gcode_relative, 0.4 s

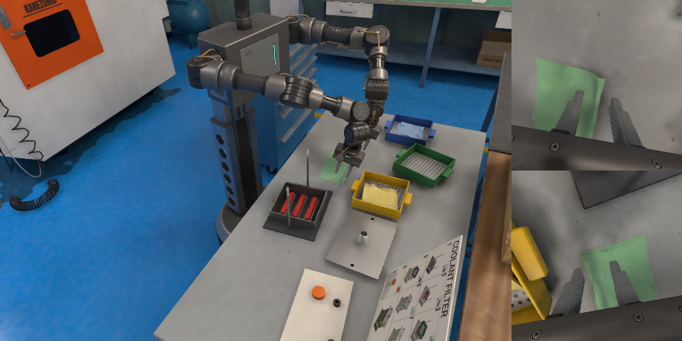R 559 5 52, -19 -6 -98, -94 -28 20, 35. L 509 206 50, -20 -6 -98, 94 27 -21, 35. Base. Camera 1186 -976 1041, -59 49 -64, 69 71 -9

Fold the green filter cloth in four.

T1 G91 G1 X-11.4 Y-6.7 Z70.3 A1.8 B-6.3 C-0.1 S35.3
T2 G91 G1 X-11.9 Y-7.8 Z28.6 A0.6 B-6.6 C-10.4 S35.0
